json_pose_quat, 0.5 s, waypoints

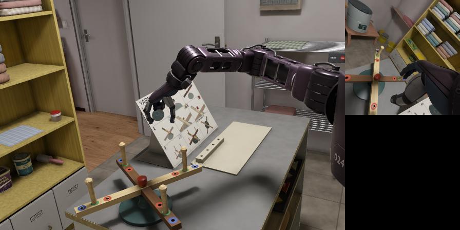R 443 -405 293, 0 0 -100, 95 -32 0, 51, tips 12 8 105, 20 71 105, 5 71 106, -8 34 55, -18 34 49. Base. Camera 532 480 666, -13 -92 -38, -98 17 -7
{"arm": {"position": [0.443, -0.405, 0.293], "rotation": [0.002, 0.811, 0.585, 0.000], "gripper": 0.051, "thumb": [0.012, 0.008, 0.105], "index": [0.020, 0.071, 0.105], "middle": [0.005, 0.071, 0.106], "ring": [-0.008, 0.034, 0.055], "little": [-0.018, 0.034, 0.049]}, "base": [0.000, 0.000, 0.000]}

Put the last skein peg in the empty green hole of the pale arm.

{"done": true}
